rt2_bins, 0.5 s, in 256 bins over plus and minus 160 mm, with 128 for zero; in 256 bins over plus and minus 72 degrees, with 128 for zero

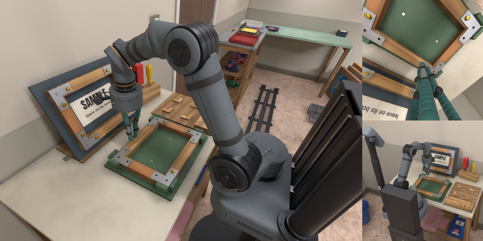R 499 89 88, 0 0 -100, -98 19 0, 11. Base. Camera 124 487 582, 32 -72 -62, -89 -46 7

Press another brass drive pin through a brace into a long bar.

0 138 151 114 128 128 128 254 128 128 128
